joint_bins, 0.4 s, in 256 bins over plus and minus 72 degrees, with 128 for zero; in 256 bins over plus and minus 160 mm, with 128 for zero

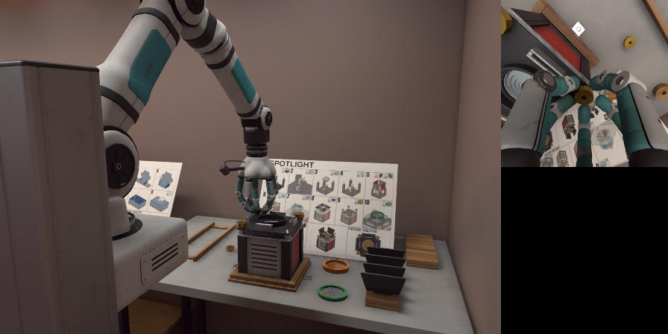R joints 8 32 100 0 48 0, 607 -74 961, 1 0 -100, 99 -14 1, 32, tips 0 -24 147, 23 -7 146, 14 19 146, -14 19 146, -23 -7 147. Torso joints 703. Base. Camera -399 -443 1262, 92 36 -17, 36 -93 -1

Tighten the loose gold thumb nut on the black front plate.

128 128 128 129 129 48 51 128 128 128 128 128 128 128 128 128 128 128 128 128 128 128 128 128 128 128
